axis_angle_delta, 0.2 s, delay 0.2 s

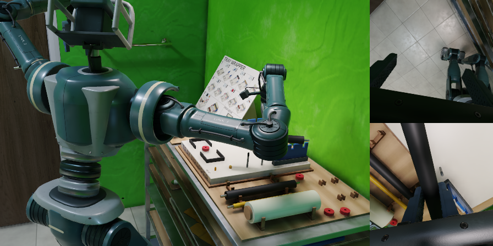R 321 -452 158, 0 0 -100, 92 40 0, 25. L 356 412 328, 0 0 -100, 0 -100 0, 110. Base. Camera -768 -771 640, 80 46 -37, 51 -86 3

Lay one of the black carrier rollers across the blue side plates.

right position: 5.9 0.0 -0.2; rotation: 0.01 -0.03 -1.00 17.8; gripper: 1.4
left position: 0.0 0.0 0.0
